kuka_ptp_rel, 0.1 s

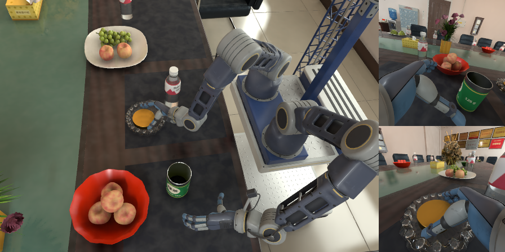R joints -36 47 -10 124 73 -55 49, 704 -60 41, 78 2 -63, 13 -98 14, 81, tips 12 -11 103, 18 91 104, 4 91 105, -10 92 102. L joints 88 41 37 122 -105 -47 98, 577 356 137, 35 -79 -50, -93 -38 -5, 81, tips 12 28 91, 18 -107 92, 3 -107 94, -11 -108 90. Torso joints 441. Camera 753 632 1012, -18 -53 -83, -98 19 9

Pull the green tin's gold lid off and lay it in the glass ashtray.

R: PTP_REL {A1 -0.14, A2 -1.03, A3 -0.05, A4 0.18, A5 0.55, A6 0.16, A7 -1.03}
